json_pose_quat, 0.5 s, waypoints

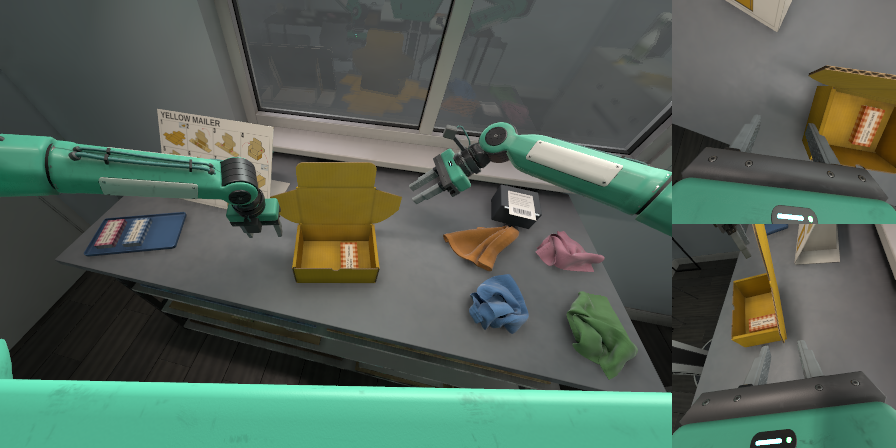R 633 -202 210, -1 71 -71, 100 -1 -2, 40. L 548 197 140, 16 -1 -99, 5 -100 2, 66. Base. Head 1 50. Camera 133 1 677, 64 1 -77, 2 -100 0
{"right": {"position": [0.633, -0.202, 0.210], "rotation": [0.276, -0.660, -0.647, -0.263], "gripper": 0.040}, "left": {"position": [0.548, 0.197, 0.140], "rotation": [0.006, 0.996, 0.026, 0.082], "gripper": 0.066}, "base": [0.000, 0.000, 0.000], "head": [0.017, 0.874]}

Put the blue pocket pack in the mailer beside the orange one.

{"right": {"position": [0.633, -0.201, 0.210]}, "left": {"position": [0.569, 0.401, 0.142], "rotation": [0.004, 0.995, 0.039, 0.086]}}
